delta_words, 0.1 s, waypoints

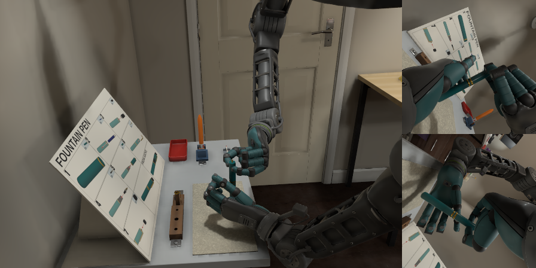R 40 407 647, -87 1 -49, 49 3 -87, 2, tips 17 33 107, 19 56 108, 7 45 63, -10 43 56. L 45 464 687, -15 -25 96, 98 7 17, 0, tips 65 -96 80, 23 -75 102, 5 -78 108, -13 -72 103. Base. Camera 559, -2 44 90, 100 6 0

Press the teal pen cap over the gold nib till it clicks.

R right 0 tipaway 0 close 2t502517491i504480487m500500500r500500500 L right 1 away 3t500500500i499504498m500504498r500504498 B500500500
